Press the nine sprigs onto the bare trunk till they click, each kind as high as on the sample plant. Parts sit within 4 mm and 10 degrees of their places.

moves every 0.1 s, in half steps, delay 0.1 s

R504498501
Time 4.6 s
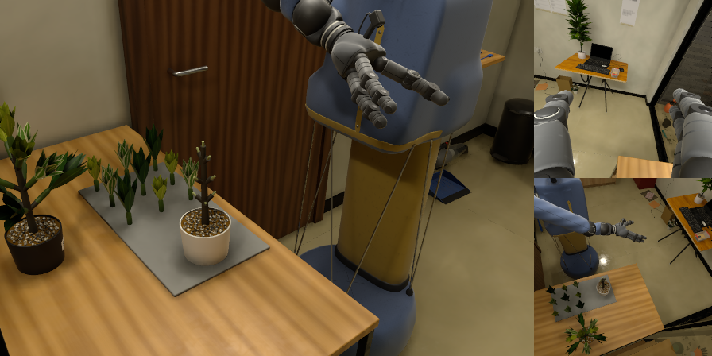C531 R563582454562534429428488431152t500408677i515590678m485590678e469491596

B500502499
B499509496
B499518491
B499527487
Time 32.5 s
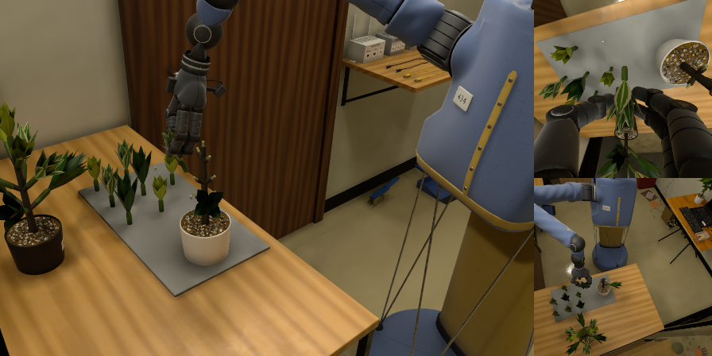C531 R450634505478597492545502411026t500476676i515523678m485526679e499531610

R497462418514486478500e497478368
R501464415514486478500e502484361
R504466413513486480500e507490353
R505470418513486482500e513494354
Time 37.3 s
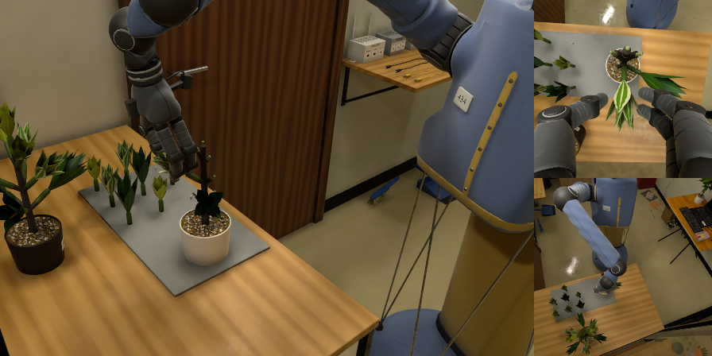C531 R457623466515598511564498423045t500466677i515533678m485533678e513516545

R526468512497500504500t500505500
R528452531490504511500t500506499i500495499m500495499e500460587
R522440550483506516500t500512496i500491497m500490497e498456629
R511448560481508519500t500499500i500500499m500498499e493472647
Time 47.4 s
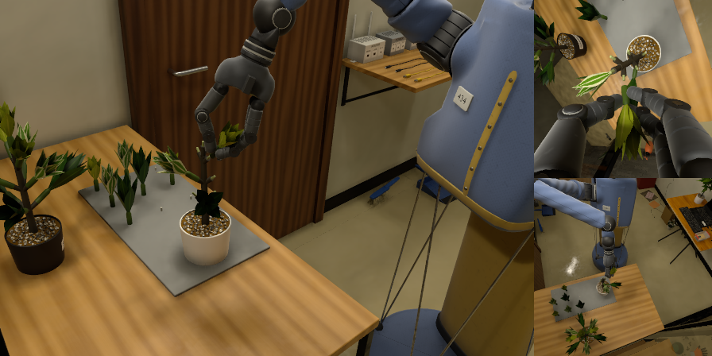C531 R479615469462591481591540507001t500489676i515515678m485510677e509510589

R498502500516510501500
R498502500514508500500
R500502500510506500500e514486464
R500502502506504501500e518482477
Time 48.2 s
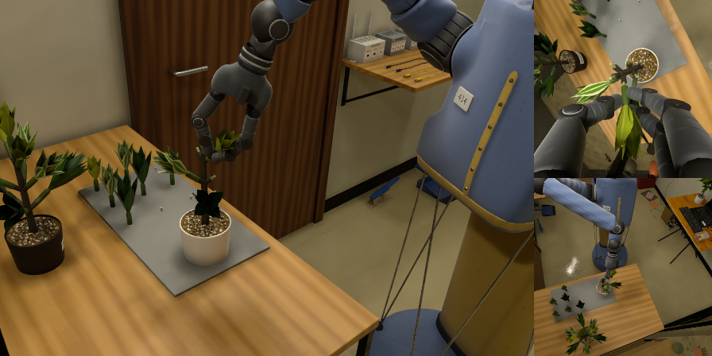C531 R477617470461592494592539505001t500489676i515515678m485510677e515503578

R500502502
R500504502
R500504502
R500502502
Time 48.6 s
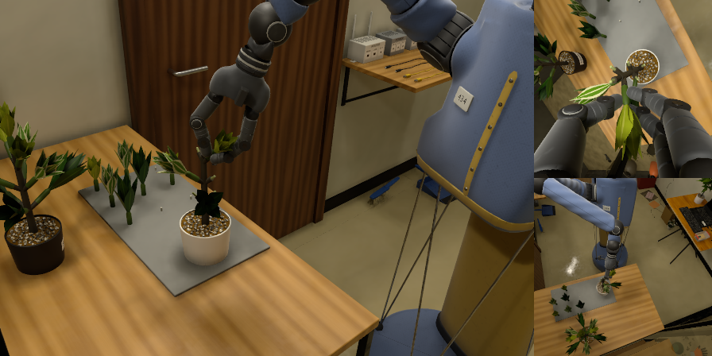C531 R476618471461592494592539505001t500489676i515515678m485510677e515504578

R502500500
hold
R502500500t500509497i500487495
Rt500510496i500486494m500498499
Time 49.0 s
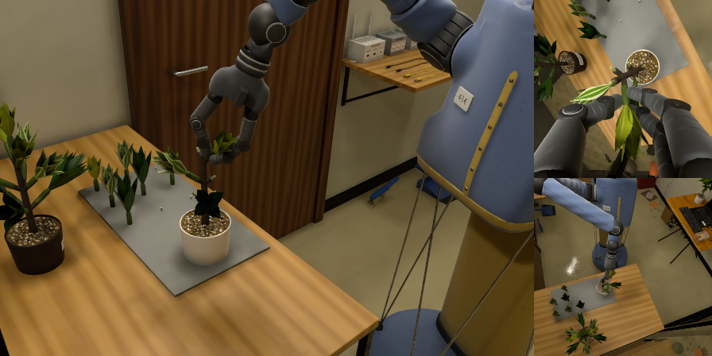C531 R476619471461592494592539505000t500489676i515515678m485510677e515504578

Rt500515493i500482492m500494498
Rt500523487i500475488m500487494
R502502500t500526485i500473487m500486494
Rt500526485i500473486m500488495
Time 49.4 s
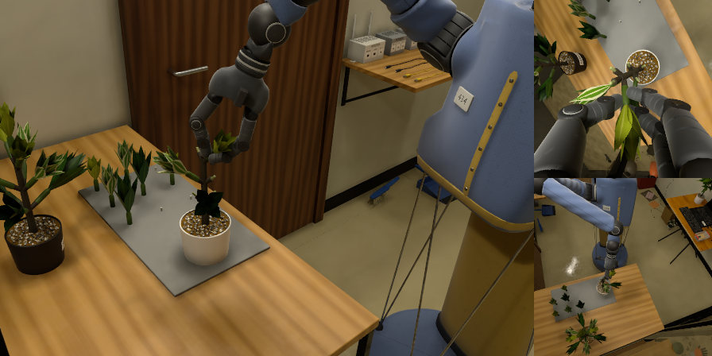C531 R476619471461592494592539505000t500490675i515514677m485506676e514504578

R502504500m500490496
R502506500
R502506500
R502510500
R500512500
R500512500
R500516500
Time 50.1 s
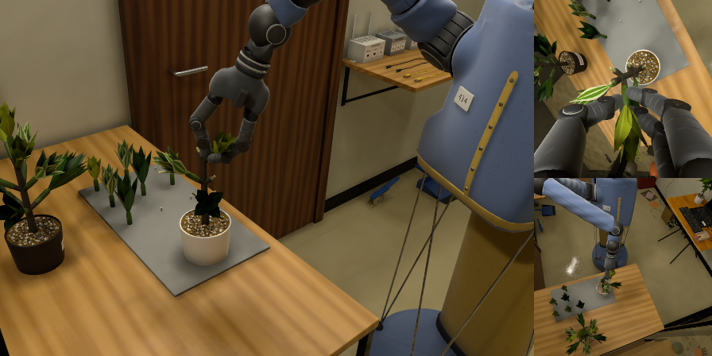C531 R476619471461592494592540505000t500490675i515514677m485505675e514504578

R500518500i500473487m500492497
R500518500t500526485i500477491m500485492
R500520502
R500522500
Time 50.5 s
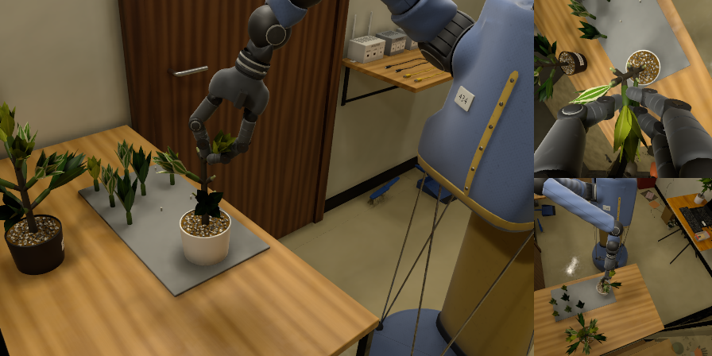C531 R476619471460592494592540505000t500490675i515514676m485504674e514505578

R500522500
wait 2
R502510500t500514494i500488496m500493497
R504502501t500499500i500499500m500500501
R504500501t500499500i500501500m500501500
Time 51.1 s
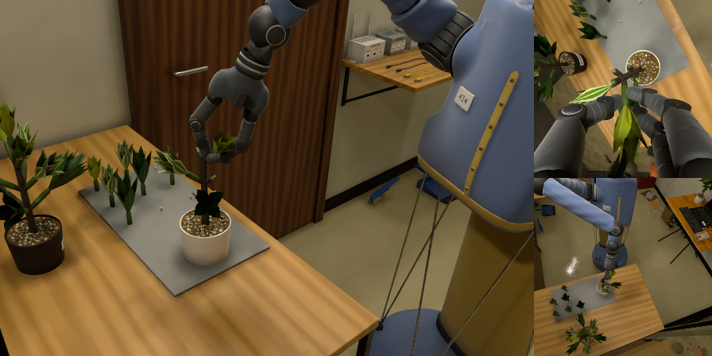C531 R476619471461592494592540505000t500489675i515514676m485504675e514505578

Rt500498500i500502500m500502500
Rt500497499i500504500m500504499
Rt500493500i500507501m500511501
Rt500492501i500508501m500512502
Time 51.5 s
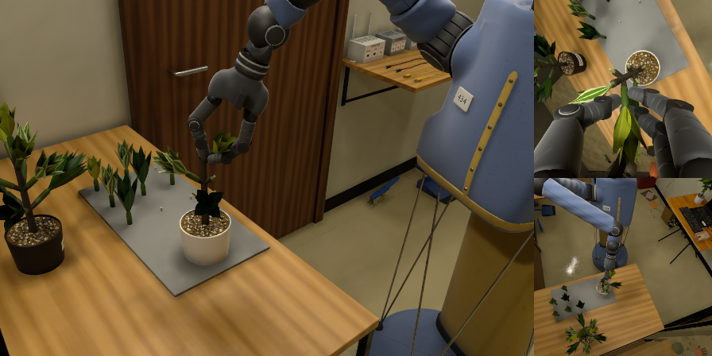C531 R476620472461592494592539505011t500482675i515520677m485511675e514505578

Ri500503501m500511503
R506494499t500497501i500499501
R515484508498502500500m500504502
R525472520496506501500t500494501i500504500m500507501
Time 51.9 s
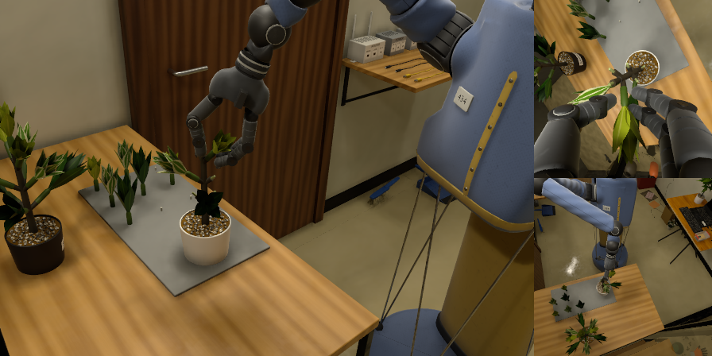C531 R477619472461592494592539504020t500478676i515521678m485519678e514504580

R533460534489514504500t500493500i500506500m500508500e514482549
R539458545483522505500t500494500i500506500e516480565
R536466554479526507500
R525480557479526507500
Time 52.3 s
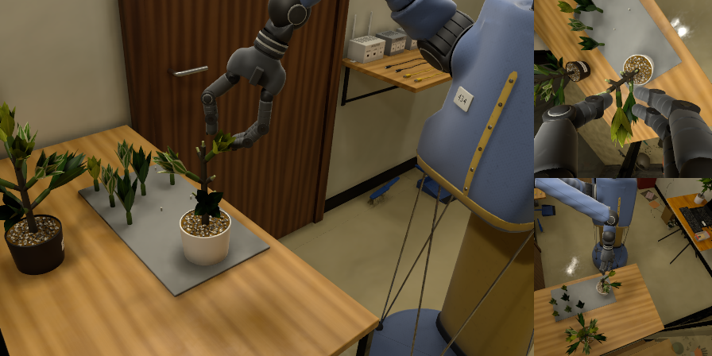C531 R485610484455588487589543483034t500471676i515527678m485527678e518500594

R513498559479528507500
R503516559477528506500
R492532562477526506500e487532571
R482544562477526504500e483538568
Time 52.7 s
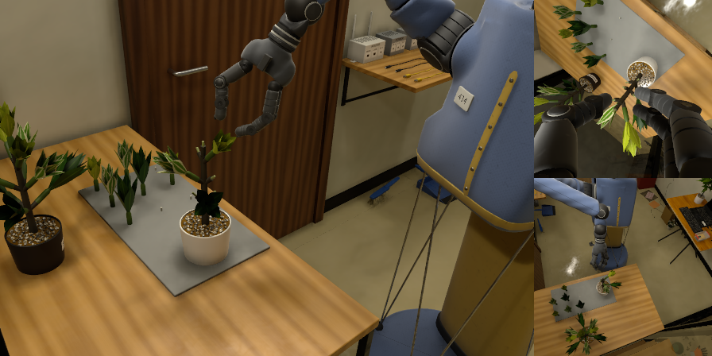C531 R484614496448584483581542460034t500471676i515528678m485527678e517504610

R476554561477526504500
R470564560479526505500
R468568560479526507500
R467570557481524507500e473564552
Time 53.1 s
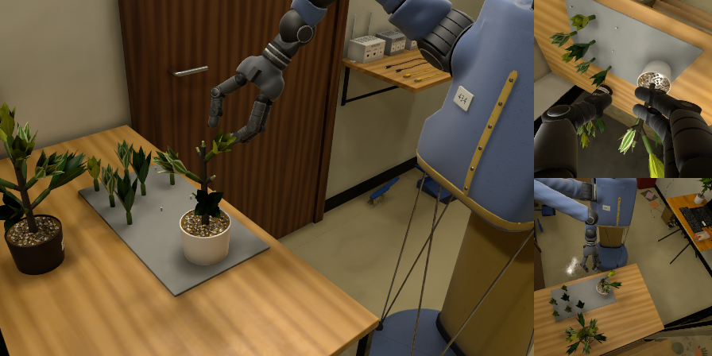C531 R477628509441578479570536438034t500471676i515528678m485527678e511516622

R469570558481524507500e476562549
R470568558479526507500e476566547
R474568559479526507500e479566545
R474568559481526507500
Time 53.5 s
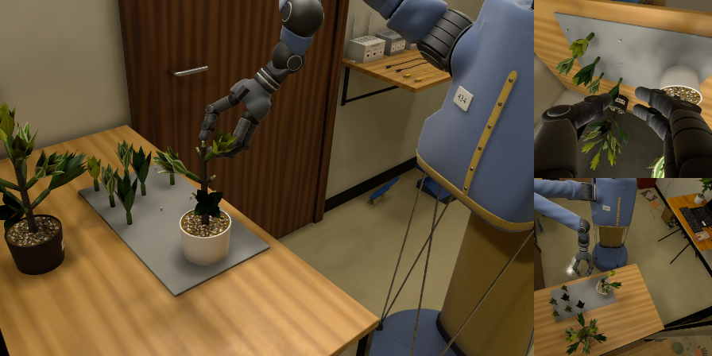C531 R470643522434572479554527421034t500471676i515528678m485527678e506528632

R475564557480528509500
R475562557480528509500
R475562557480528509500e482560521
R474560559482528509500
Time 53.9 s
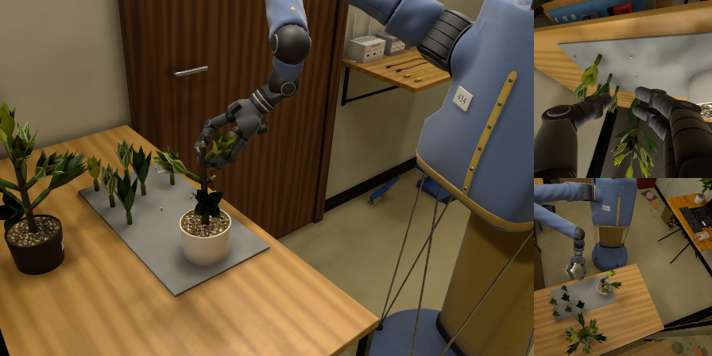C531 R463658536426565484535516408034t500471676i515528678m485527678e502541637

R473558554482528509500
R472554550482526511500
R472546538484522510500e486570522
R476536526487518506500e490572527
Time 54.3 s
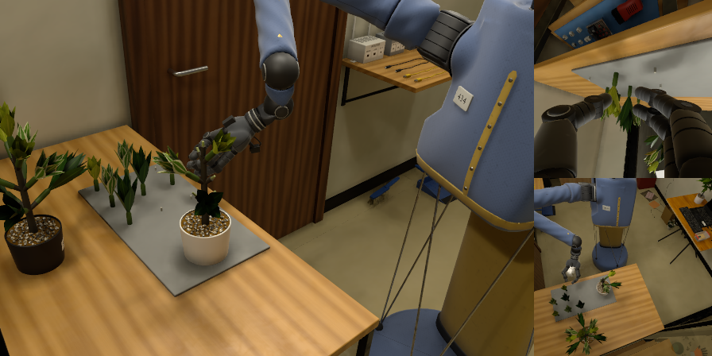C531 R456670547419558490515505401034t500471676i515528678m485527678e498554640

R481524515489514504500e492564523
R487514508493510505500e495552519
R494506501
hold
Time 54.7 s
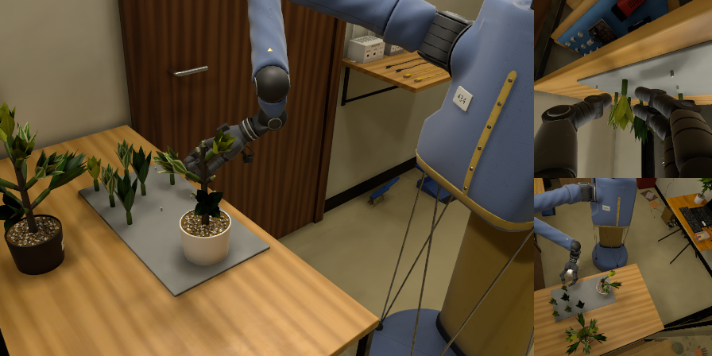C531 R452675550417556494508500400034t500471676i515528678m485527678e497564642

hold
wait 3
R505496497
R505494497
hold
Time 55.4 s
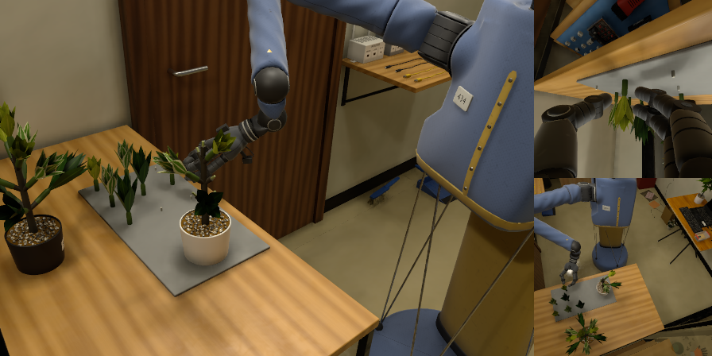C531 R452675549417555494508500400034t500471676i515528678m485527678e496564642

hold
hold
R495502495e505522521
R485508496e507538533
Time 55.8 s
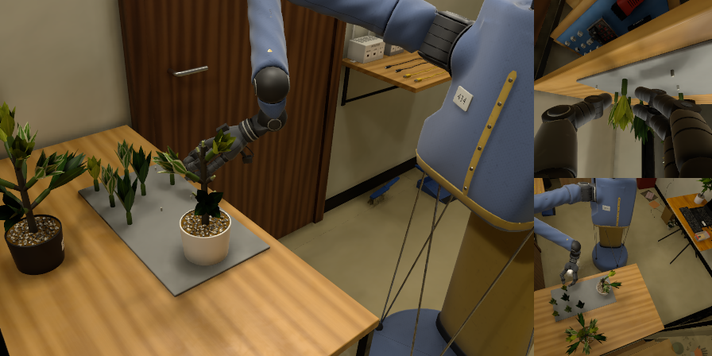C531 R451675549417555494508500400034t500471676i515528678m485527678e496565643

R478512499e509554544
R476512498t500504500i500496500m500497500e513558549
R476514496498500500500i500495500m500496500e510544538
R479512495t500504500i500495500
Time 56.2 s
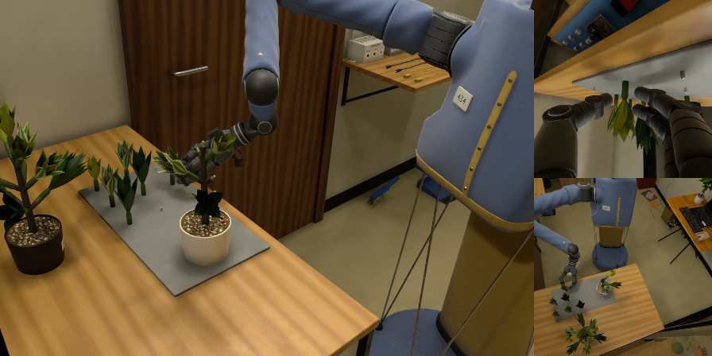C531 R444679549417556494507500400027t500474676i515524678m485525678e498574649

R483508495t500504500i500495500m500496500
R488504496t500504500m500496500
R496500497t500501500i500499500m500501500
Rt500504499i500496499m500497500
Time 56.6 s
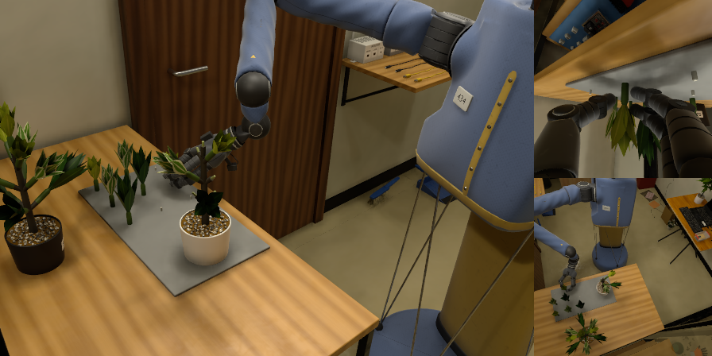C531 R441680549417556494507500400021t500478676i515520678m485522678e498576651

Rt500501500i500499500m500498500
Rt500503499i500497499
Rt500501501i500498501m500498501
Rt500503501i500496501m500496501
Rt500503501i500496500m500495500
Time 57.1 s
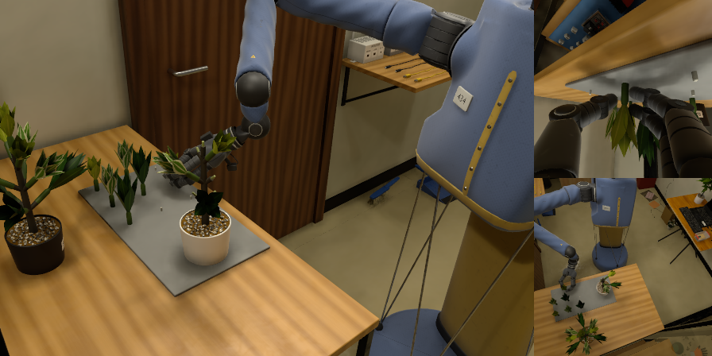C531 R441680549417556494507499400016t500480676i515518678m485519678e498576651

Rt500505500i500498500m500494500
Rt500505500m500494500
Rt500505500m500495500
Rt500501499i500498499m500498499
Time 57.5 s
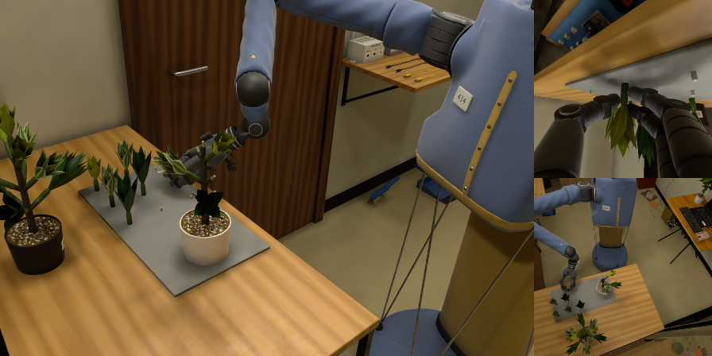C531 R441680549417556494507499400007t500485677i515516679m485513679e498576651

Rt500506497i500493497m500495497
Rt500511495i500489496m500491496
Rt500514493i500487495m500490495
Rt500513494m500491496
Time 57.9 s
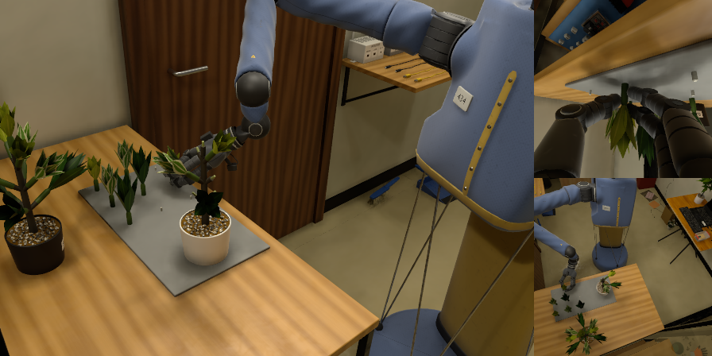C531 R441680549417556494507499400004t500487676i515515678m485511677e498576651

hold
Rm500492497
hold
Ri500487495
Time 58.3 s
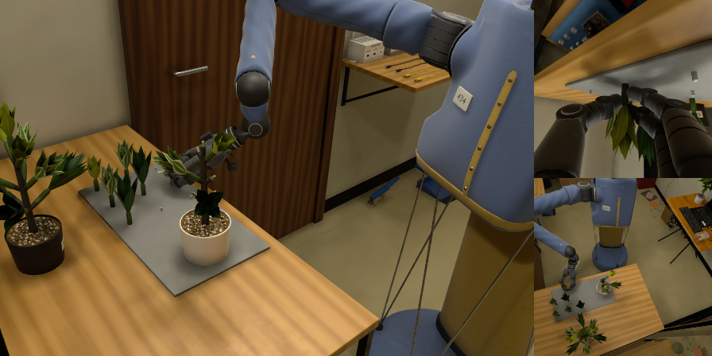C531 R441680549417556493507499400002t500488675i515515678m485510677e498576651

R502488498
R502480498
R502472498
R503464496500502500500
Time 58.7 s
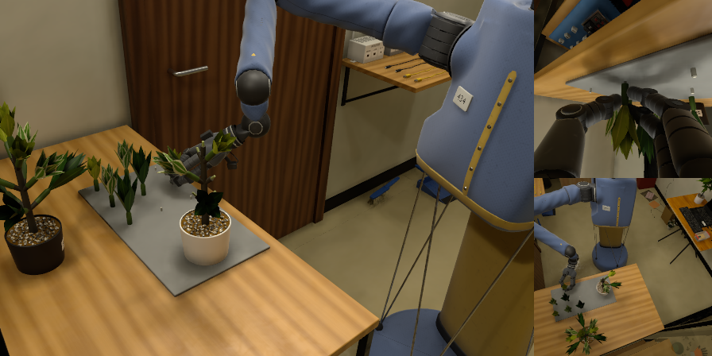C531 R441678549417556493508499400002t500488675i515515678m485510677e499575652

R506454491499506496500t500510496m500494498e495466479
R509444483498512489500t500506497i500494498m500495498
R511436469494520485500t500506498e481430428
R515432456493524481500m500495498e485400406
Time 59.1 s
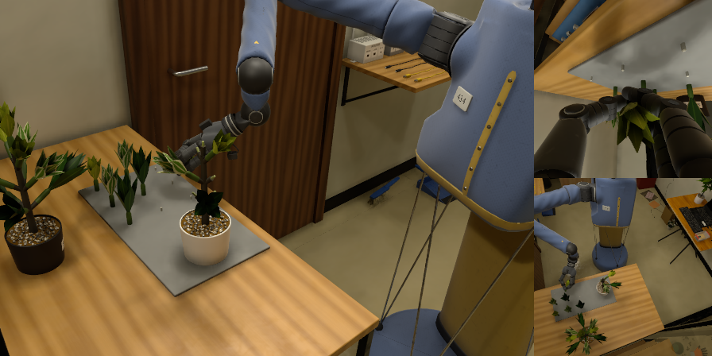C531 R443666545421561498500496400000t500495673i515507675m485505675e497564642

R518434448493526479500e495380394
R520438449493528479500t500507497i500494498m500495498e507378396
R521440445492528476500e518382402
R521442443492528476500e525394409
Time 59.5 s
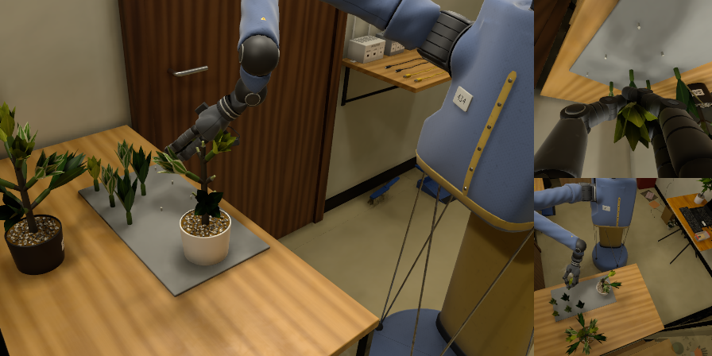C531 R446655536430571507482491402000t500495673i515507676m485505675e498537620

R522444441492526476500m500495498e525416421
R522444441492526476500e526428427
R520444438491526478500e520446436
R522444437491526478500e515466444
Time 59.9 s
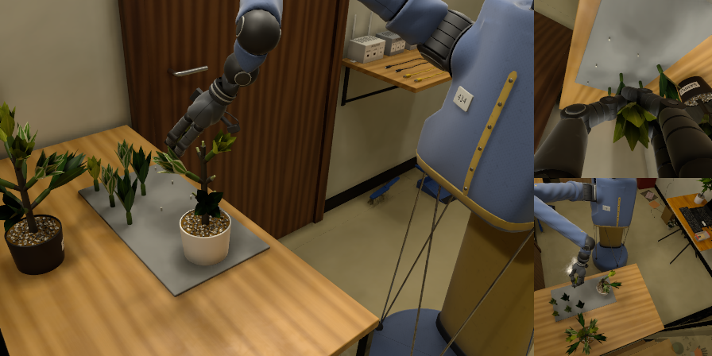C531 R451644523446583514461490409000t500495673i515507676m485505675e504520603

R522444437492524476500t500505498i500496499m500496499e522460441
R520442436491524478500t500506497i500495498m500495498e524458441
R520440436491526478500t500507497i500494498e519466442
R522444439491526478500t500506497i500495498m500495498e524466441
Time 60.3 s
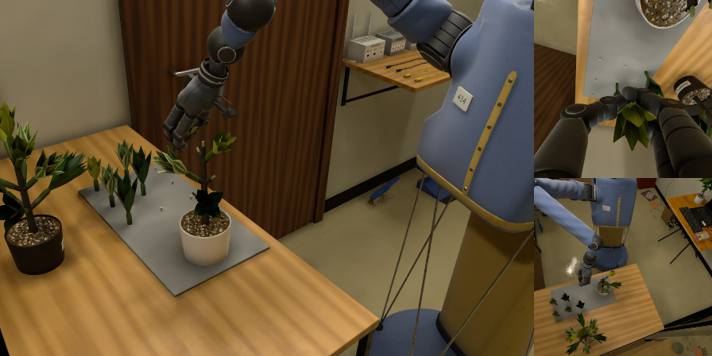C531 R455632509463591517443492419000t500495673i515507676m485505675e509510590

R519444442491524480500t500504498i500496498m500497499e521476447
R519446446493524481500t500503499i500497499m500498500e509492455
R516452450491526478500m500497499e512488451
R515458454491526478500t500505497i500496498m500496498e513488454
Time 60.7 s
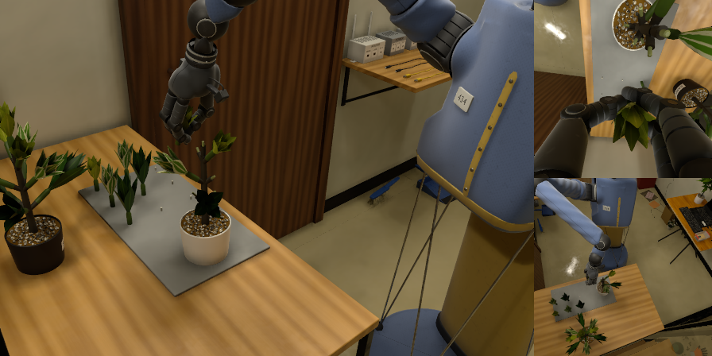C531 R460619495485597516425499434000t500495674i515507676m485505676e514505579

R514466462491524478500t500507497i500494498m500494498e499504467
R513476470491524480500t500503499i500497499m500497499e489516478
R507486479493522483500t500504498i500496499m500497499e493510483
R506494487494516487500t500503499i500497499m500498499e501502484
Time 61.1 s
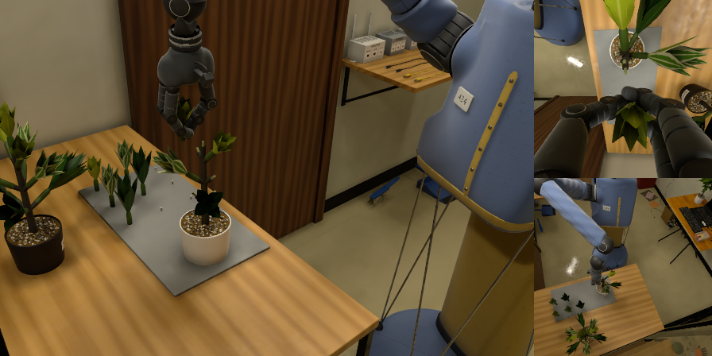C531 R462614489500599512416507447000t500495674i515507676m485505676e514505573

R506496491495512491500t500504498m500497499e498504489
R507496495497508493500t500505498i500495498m500496498
R504498499
hold
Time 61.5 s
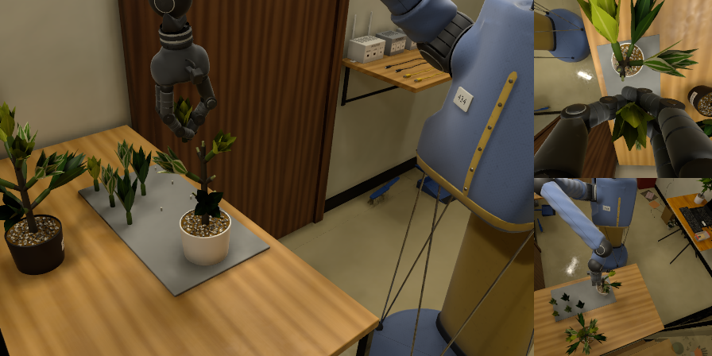C531 R463614487508599509412511453000t500495674i515507676m485505676e514505573

Ri500496499m500496499
hold
R502498500
R498506512500494500500
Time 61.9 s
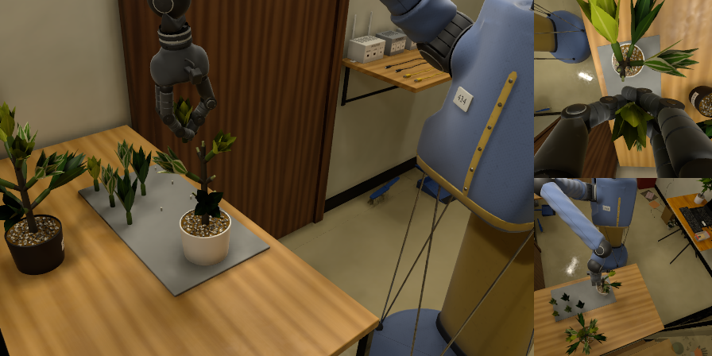C531 R463614487508599509412511453000t500495674i515507677m485505677e514505573

R494514523498486500500i500495498
R492528535498476500500
R491540545498470500500
R492550547498466498500e487514532
